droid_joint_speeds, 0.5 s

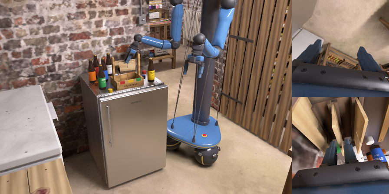R joints 48 -6 113 5 -79 -11, 373 -515 939, 38 -29 -88, 61 80 0, 22. L joints 0 16 109 0 -109 0, 558 216 1039, 27 0 -96, 0 100 0, 94. Torso joints 776. Base. Camera 1939 913 1626, -71 -55 -44, -61 79 -1

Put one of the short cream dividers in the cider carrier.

[0.01, 0.00, -0.01, 0.01, 0.00, -0.01, 1.00, 0.00, 0.00, 0.00, 0.00, 0.00, 0.00, 0.00, 0.000, 0.000, 0.000, 0.000]
